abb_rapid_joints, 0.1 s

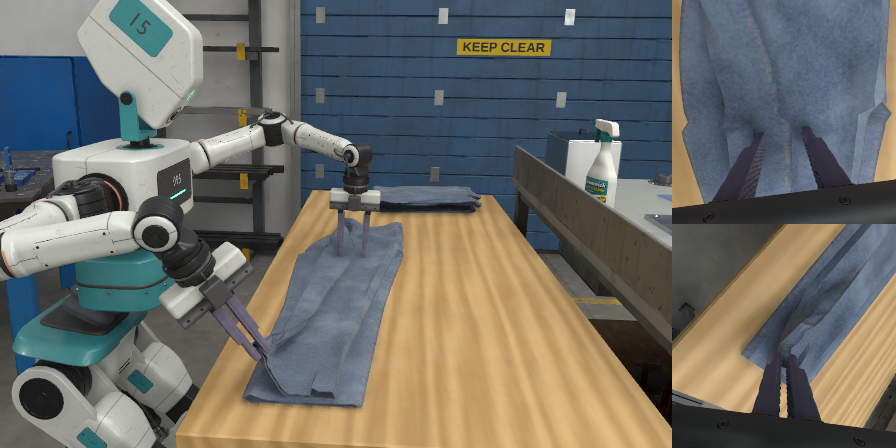R joints 98 99 -85 108 -72 73 -119, 424 -438 80, 43 33 -84, 67 51 54, 8. L joints 112 41 -117 84 -71 82 128, 520 269 21, -3 0 -100, 100 2 -3, 50. Torso joints 214. Base. Camera 629 -1309 517, -9 96 -26, 99 10 1
T_ROB_R: MoveAbsJ [97.6,99.3,-85.5,108.4,-71.9,72.6,-118.9], vmax, fine, tool0;
T_ROB_R: g_MoveTo 7.9;
T_ROB_L: MoveAbsJ [112.1,41.1,-116.7,83.6,-71.1,82.3,128.3], vmax, fine, tool0;
T_ROB_L: g_MoveTo 49.9;
Set_torso [213.5];
Set_base [0.0,0.0,0.0];

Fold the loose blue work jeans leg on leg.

T_ROB_R: MoveAbsJ [97.6,99.3,-85.4,108.3,-71.9,72.7,-118.8], vmax, fine, tool0;
T_ROB_R: g_MoveTo 6.0;
T_ROB_L: MoveAbsJ [112.1,41.8,-116.6,84.2,-71.0,82.0,128.3], vmax, fine, tool0;
T_ROB_L: g_MoveTo 45.9;
